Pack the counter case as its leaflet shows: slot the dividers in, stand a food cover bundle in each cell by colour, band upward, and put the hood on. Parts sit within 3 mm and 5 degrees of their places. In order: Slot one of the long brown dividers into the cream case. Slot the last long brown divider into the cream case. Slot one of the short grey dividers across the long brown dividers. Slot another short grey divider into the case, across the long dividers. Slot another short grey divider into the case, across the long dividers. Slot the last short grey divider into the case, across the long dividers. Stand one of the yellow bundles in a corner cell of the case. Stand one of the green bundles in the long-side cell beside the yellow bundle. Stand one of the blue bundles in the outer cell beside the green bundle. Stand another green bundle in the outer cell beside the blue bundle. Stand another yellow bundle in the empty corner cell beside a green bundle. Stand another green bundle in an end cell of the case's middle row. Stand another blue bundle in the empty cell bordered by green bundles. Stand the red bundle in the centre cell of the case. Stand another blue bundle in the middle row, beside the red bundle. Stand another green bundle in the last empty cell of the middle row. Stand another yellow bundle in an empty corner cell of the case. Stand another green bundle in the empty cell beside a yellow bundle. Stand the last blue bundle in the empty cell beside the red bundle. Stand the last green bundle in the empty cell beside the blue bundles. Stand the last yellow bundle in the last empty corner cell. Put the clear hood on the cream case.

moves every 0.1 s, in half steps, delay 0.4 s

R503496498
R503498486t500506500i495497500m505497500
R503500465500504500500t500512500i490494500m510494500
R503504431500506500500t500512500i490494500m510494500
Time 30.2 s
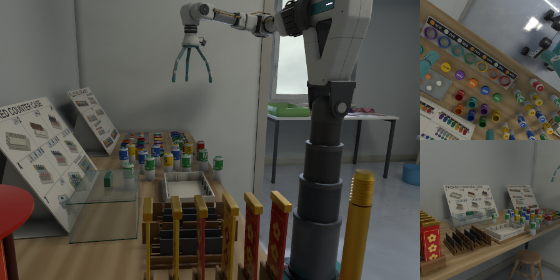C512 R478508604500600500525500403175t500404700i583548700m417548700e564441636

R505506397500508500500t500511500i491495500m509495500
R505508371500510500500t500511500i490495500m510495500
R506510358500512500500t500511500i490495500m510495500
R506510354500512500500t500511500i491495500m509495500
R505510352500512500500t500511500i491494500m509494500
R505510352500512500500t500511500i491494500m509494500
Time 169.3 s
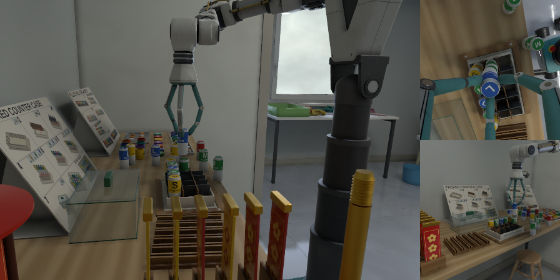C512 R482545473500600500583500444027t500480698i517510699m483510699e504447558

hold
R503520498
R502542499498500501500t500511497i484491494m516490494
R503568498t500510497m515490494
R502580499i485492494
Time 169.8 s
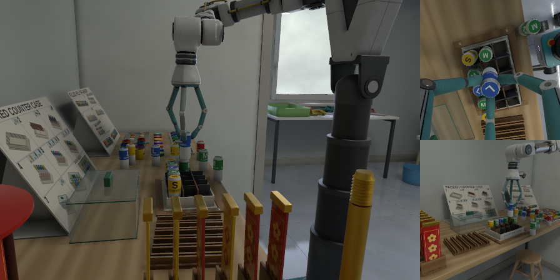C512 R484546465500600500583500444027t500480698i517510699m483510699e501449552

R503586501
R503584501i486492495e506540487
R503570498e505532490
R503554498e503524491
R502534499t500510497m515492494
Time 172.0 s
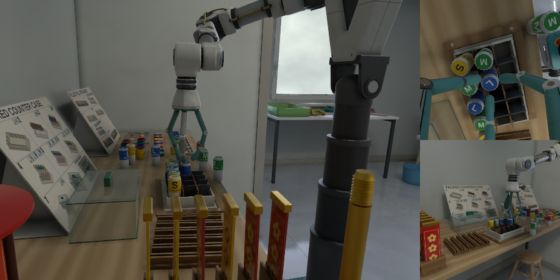C512 R484560466499600499583500444034t500477699i520512699m479512699e502457550

R517494638
R519498637
R519498637
R519498637502500499500
R518498636
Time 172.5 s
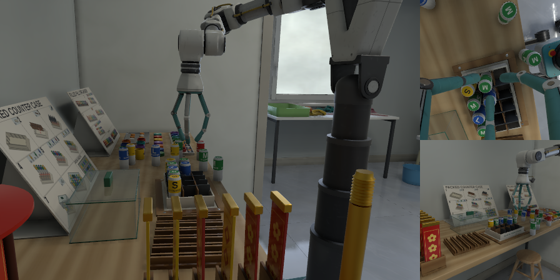C512 R486551485499600499583500444037t500475699i522512700m478513700e509449567

R517498638
R517498638
R517498638
R518498636
R517504630
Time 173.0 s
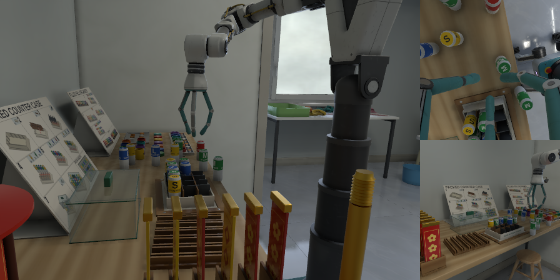C512 R489551513499600499583500444037t500475699i522512700m478513700e527444587

R514528600
R510550567
R505558534
R504552514
R502532503
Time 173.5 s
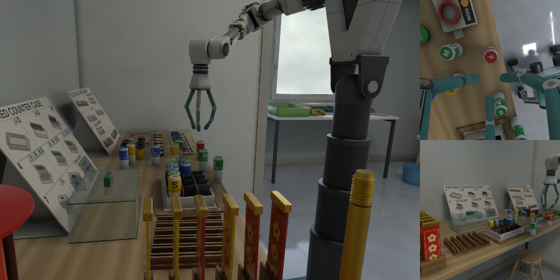C512 R492552540500600499583500444037t500475699i522512700m478513700e547439600

hold
hold
hold
hold
R503512498t500498500i502501500m498501500
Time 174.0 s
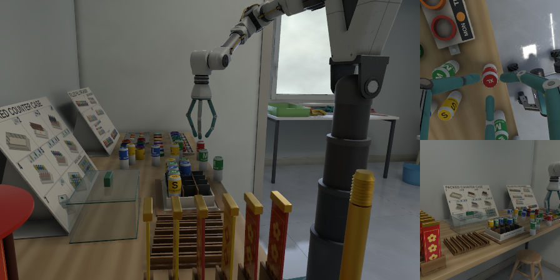C512 R493562547500600499583500444037t500475699i522512700m478512700e549440601

R503526498
R503540498i501501500
R502542499
R503532498
Re490502495
hold
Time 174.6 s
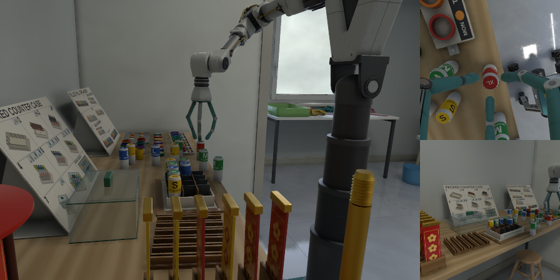C512 R493564546500600499583500444041t500473699i523513700m477513700e548441600

hold
hold
hold
hold
R502498499t500505500i495497500m505497500
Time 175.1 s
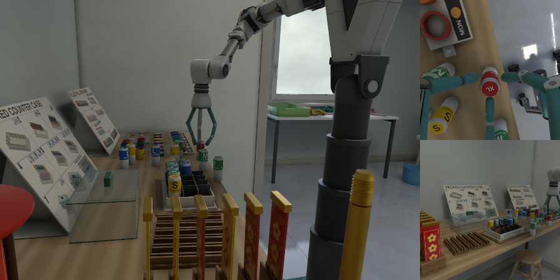C512 R493570546500600499583500444041t500473699i523514700m477514700e545442599

hold
Rt500505500i495497500m505497500
Rt500501500i499499500
R503492498t500505498i493496497m508496497
R503484498t500511497i486492495m515492495
R503466498t500515495i480489492m519489492
R501446497i481490493m518489493
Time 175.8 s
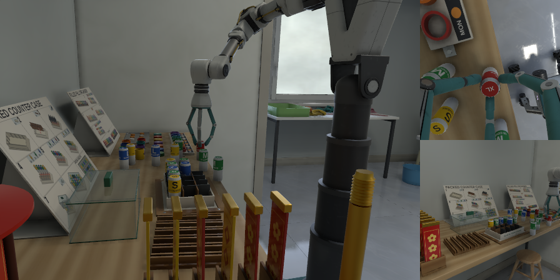C512 R492570547500600499583500444031t500478700i519511700m481511700e545442599

R501414494
R501390483
R500384455502500499500
R498396423
R494428390
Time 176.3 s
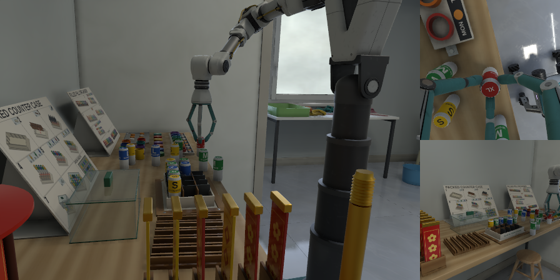C512 R492565546499600499583500444027t500480698i517510699m483510699e547441600

R492460369e416510459
R492482358
R492492353
R492496353
R492498353
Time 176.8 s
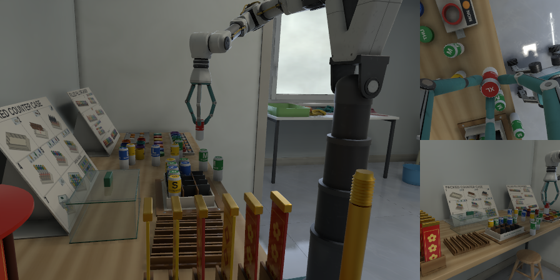C512 R492546534500600500583500444027t500480698i517510699m483510699e548438600

R492498353
R492498353e405522404
R493498352e409516399
R492498353
R493498352
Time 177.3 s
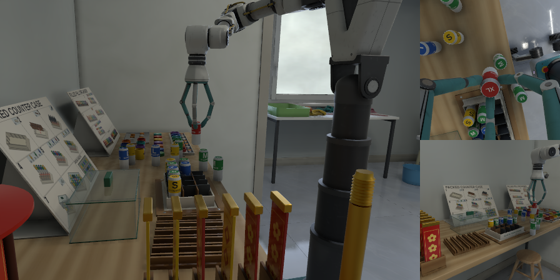C512 R489545506500600500583500444027t500480698i517510699m483510699e527442587

R493498355498500501500
R495498366
R495500382
R496502408
R497504433
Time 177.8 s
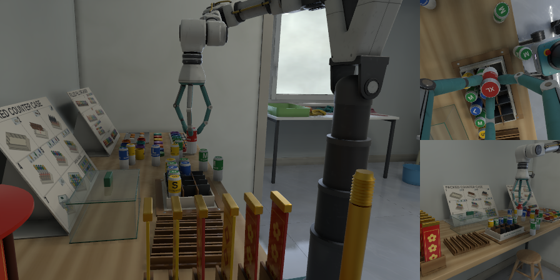C512 R487545477500600500583500444027t500480698i517510699m483510699e508446565

R500502462
R503500482
R503498493
hold
hold
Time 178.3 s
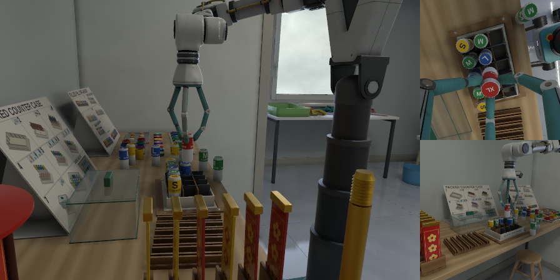C512 R486545457500600500583500444027t500480698i517510699m483510699e498450545

Ri482489494m518488493
R502510499t500512496i483490494m517488493
R503530501t500511497i484490495m516489494
R503556501498500501500i485491495
R503574501m516490494e507534493
R502584499m515490494
R503586498t500511497
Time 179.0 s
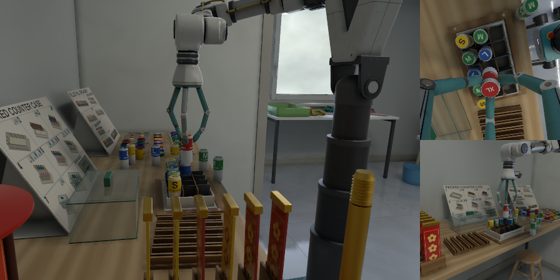C512 R486546455500600499583500444027t500480698i517510699m483510699e498451544

R503578498
R502564499
R503544501
hold
hold
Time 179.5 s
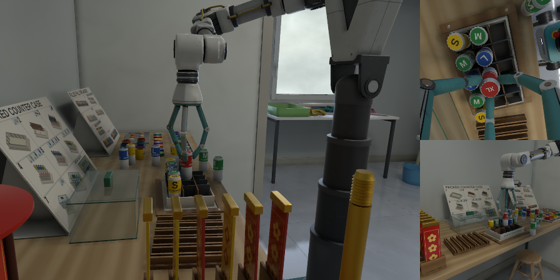C512 R486560455500600499583499444027t500480698i517510699m483510699e499457542

hold
hold
R502502499t500505499i493496498m508495498
Rt500499500i500500501m500500501
Ri501500500m499500500
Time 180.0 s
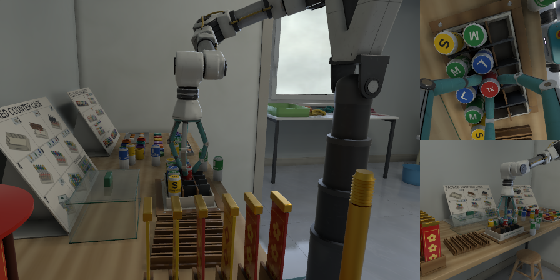C512 R486569455500600499583500444027t500480698i517510699m483510699e500462540

Rt500499500i501501500m499501500
R502494499t500498500i502501499m499501499
R503484498
R503464498
R502444499i502501500m498501500
R497416509
R489400524t500499501i501501501
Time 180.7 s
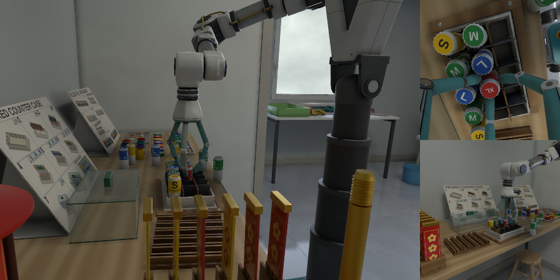C512 R486569456500600499583500444032t500477699i519511699m480511699e500463540

R471416559e507442559
R457448592502500499500
R444478617
R437492628
R435496632
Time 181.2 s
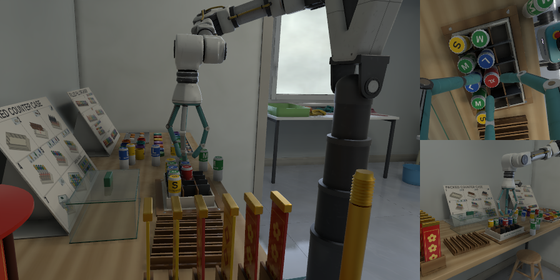C512 R485556457499600498583500444036t500476699i521512699m479512699e500457544

R435496632
R434496630e541474571
R434496630
R434496630503500501500
R437498631
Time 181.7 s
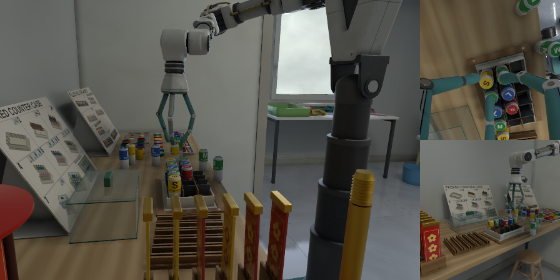C512 R473552481500600499583500444037t500475700i521513700m479512699e505449560

R437498631
R439502627
R450526603e516500518
R465548572
R482560538
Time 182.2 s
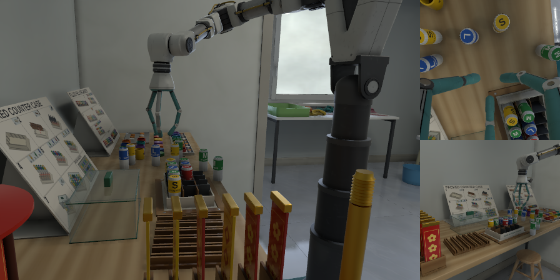C512 R459551507500600499583500444037t500475700i521513700m479512699e513445573

R494552516
R500534504
hold
hold
hold
